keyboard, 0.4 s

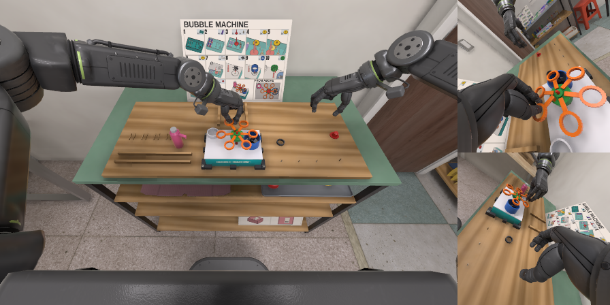R 287 361 411, -1 100 0, -93 -1 37, 46, tips 13 10 104, 20 69 105, 5 69 106, -8 34 56, -18 34 49. L 13 397 405, 8 100 3, -95 8 -30, 0, tips 12 -32 104, 20 -44 106, 6 -44 106, -8 -35 49, -18 -34 45. Base. Head 0 54. Camera 522, 0 82 58, 100 0 0

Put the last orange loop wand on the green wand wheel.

L> f3 s1 j1
